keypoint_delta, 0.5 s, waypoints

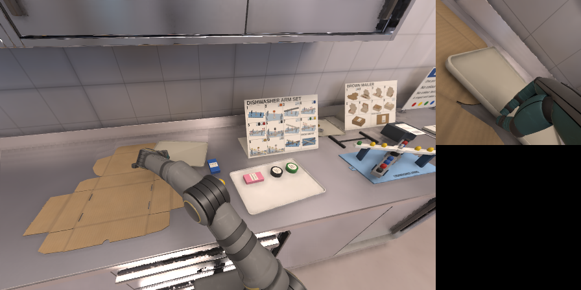R -253 545 562, 2 98 20, 6 -20 98, 0, tips 13 34 103, 14 45 104, 6 37 53. Base. Camera 564, 0 61 80, 100 0 0

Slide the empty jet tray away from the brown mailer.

R535500585500500500501500500t501508497i502492496m500500500
